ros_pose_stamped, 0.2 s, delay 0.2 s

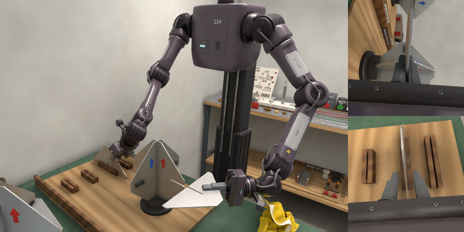R 544 -138 96, 9 -64 -76, -99 -14 0, 26. L 478 319 150, 83 -56 0, 1 0 100, 3. Base. Camera 1026 764 634, -63 -70 -33, -75 66 2
right_pose: {position: {x: 0.5442, y: -0.1379, z: 0.0959}, orientation: {x: 0.710, y: -0.614, z: 0.260, w: 0.227}}
right_gripper: {position: 0.0259}
left_pose: {position: {x: 0.4784, y: 0.3188, z: 0.1497}, orientation: {x: 0.626, y: 0.332, z: 0.328, w: 0.624}}
left_gripper: {position: 0.0028}
base: {forward: 0.0000, left: 0.0000, turn_left: 0.000}

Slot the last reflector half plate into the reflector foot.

right_pose: {position: {x: 0.5481, y: -0.1635, z: 0.0652}, orientation: {x: 0.710, y: -0.614, z: 0.260, w: 0.226}}
left_pose: {position: {x: 0.4784, y: 0.3185, z: 0.1503}, orientation: {x: 0.626, y: 0.332, z: 0.329, w: 0.625}}
left_gripper: {position: 0.0000}
base: {forward: 0.0000, left: 0.0002, turn_left: 0.000}
